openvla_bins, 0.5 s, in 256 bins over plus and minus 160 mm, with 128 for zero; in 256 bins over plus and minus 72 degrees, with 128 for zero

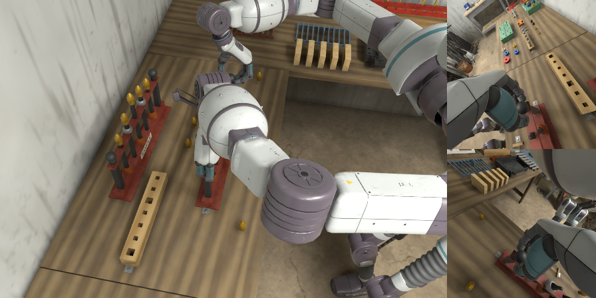R 25 -255 1458, -26 61 75, 97 18 19, 34, tips 22 31 154, 34 86 155, 9 85 155. L -49 42 1217, 1 41 91, 2 -91 41, 33, tips 21 -31 153, 33 -85 155, 9 -85 155. Camera 1172, 0 -63 -77

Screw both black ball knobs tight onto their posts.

128 128 128 128 129 129 25 129 146 123 126 117 126 128 120 125 128 128 128 128 129 129 59 128 127 128 128 130 128 128 130 128
